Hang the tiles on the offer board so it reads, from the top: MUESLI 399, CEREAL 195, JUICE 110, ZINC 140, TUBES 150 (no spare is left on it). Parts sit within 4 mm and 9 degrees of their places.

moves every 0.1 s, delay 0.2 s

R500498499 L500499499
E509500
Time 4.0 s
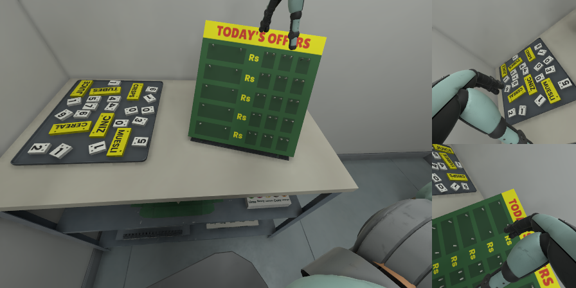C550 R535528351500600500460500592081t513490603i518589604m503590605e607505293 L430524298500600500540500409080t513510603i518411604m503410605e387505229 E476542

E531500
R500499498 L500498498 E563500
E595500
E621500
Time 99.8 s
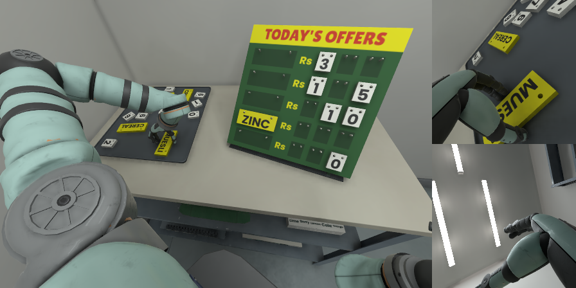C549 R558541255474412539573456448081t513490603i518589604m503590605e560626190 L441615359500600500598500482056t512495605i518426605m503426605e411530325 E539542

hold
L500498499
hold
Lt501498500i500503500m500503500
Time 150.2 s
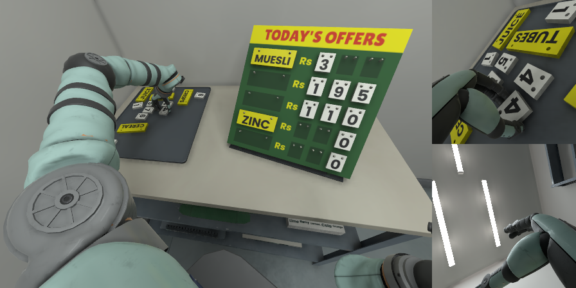C549 R558541255474412539573456448081t513490603i518589604m503590605e560626190 L429615409500600500595500468035t513486605i518438606m504438606e430537337 E539542

L511484485497492494500t502480496i499511498m500506499
L515483478496488491500t501480496i499513497m500508498
L519483473496485488500
L523483467494482486500
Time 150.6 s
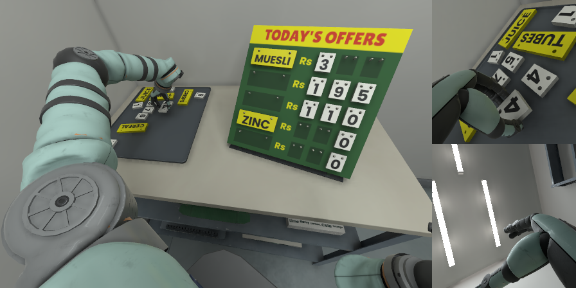C549 R558541255474412539573456448081t513490603i518589604m503590605e560626190 L431609406505600499596495474033t513484604i518438605m503438605e428533335 E539542

L527483463493479484500t501481495
L529484462492478484500
L530485462491478484500
L531487462491478484500
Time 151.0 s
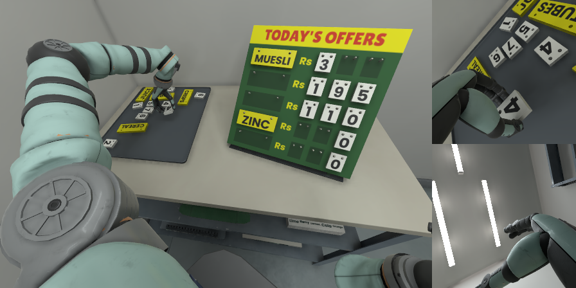C549 R558541255474412539573456448081t513490603i518589604m503590605e560626190 L442602392526596496597474501033t513484605i517439605m503439605e422528331 E539542

L532488462491479484500
L533488463490479484500
L533489464489478484500
L535490465488479485500
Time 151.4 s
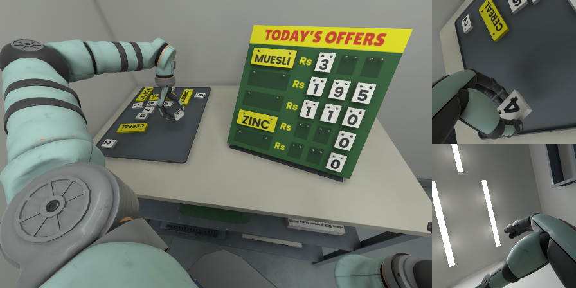C549 R558541255474412539573456448081t513490603i518589604m503590605e560626190 L457597376549587497582455536033t513484604i517439605m503439605e415527326 E539542

L537490466488479485500
L538491467488478485500
L539491468487478486500
L540492470487479487500
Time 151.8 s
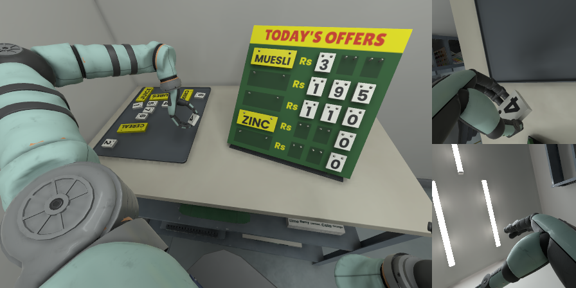C549 R558541255474412539573456448081t513490603i518589604m503590605e560626190 L475592360570572505549448569033t513484604i517439605m503439605e409526322 E539542

L543493471487479487500
L545493472486478487500
L547493473486478487500e506497504
L549494475487477489500e511498509
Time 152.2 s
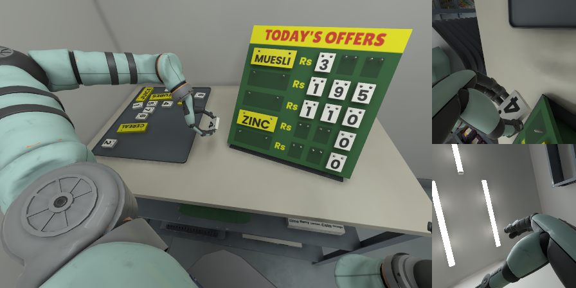C549 R558541255474412539573456448081t513490603i518589604m503590605e560626190 L491590349578561515518455587033t513484604i517439605m503439605e408527321 E539542

L550494477487477490500e516501513
L551495478487477491500
L553495479487476492500
L555493478487475493500
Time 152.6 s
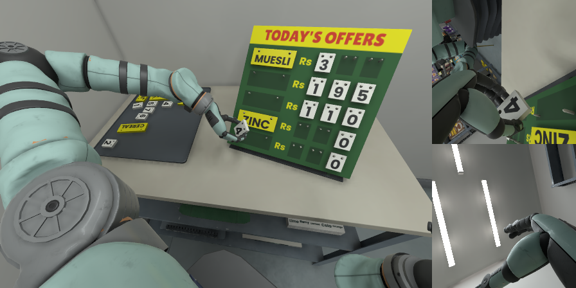C549 R558541255474411539573456448081t513490603i518589604m503590605e560626190 L513587339579552531480474594033t513484604i517439605m503439605e413526325 E539542

L555492479488475495500
L554493481490475497500
L552495485491474500500
L547499490493475503500
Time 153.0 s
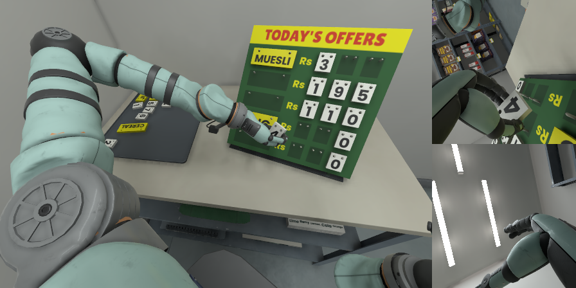C549 R558541255474412539574456448081t513490603i518589604m503590605e560626190 L536585332569553549445495584033t513484604i517439605m503439605e431524334 E539542

L542502494495478504500
L535504497496482503500
L527506500498485502500
L519505501499489501500
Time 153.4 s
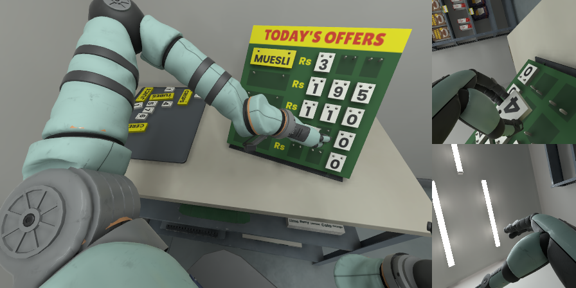C549 R558541255475411539574456448081t513490603i518589604m503590605e559626190 L556586328547561564419501559033t513484604i517439605m503439605e461516337 E539542

L513503501499493501500
L506501501
hold
L499499499
